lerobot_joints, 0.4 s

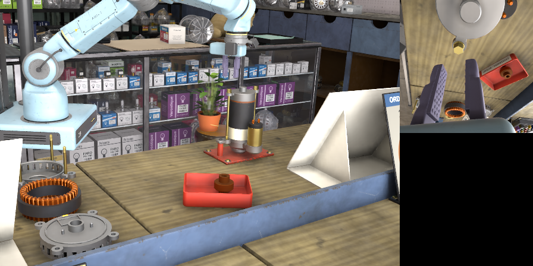R joints -5 48 -36 61 -2 94 62, 681 -123 269, 0 -1 -100, 90 -44 0, 24. Torso joints 583. Base. Camera 615 -1601 527, -2 96 -29, 100 3 3
{"j1.pos": -5.4, "j2.pos": 48.0, "j3.pos": -36.1, "j4.pos": 61.1, "j5.pos": -2.0, "j6.pos": 93.5, "j7.pos": 62.0, "grip.pos": 34, "t1.pos": 582.9, "forward.pos": 0.0, "left.pos": 0.0, "turn_left.pos": 0.0}

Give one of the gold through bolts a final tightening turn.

{"j1.pos": -0.5, "j2.pos": 47.7, "j3.pos": -23.6, "j4.pos": 57.2, "j5.pos": -11.0, "j6.pos": 93.5, "j7.pos": 23.4, "grip.pos": 34, "t1.pos": 582.9, "forward.pos": -0.1, "left.pos": 0.0, "turn_left.pos": 0.0}
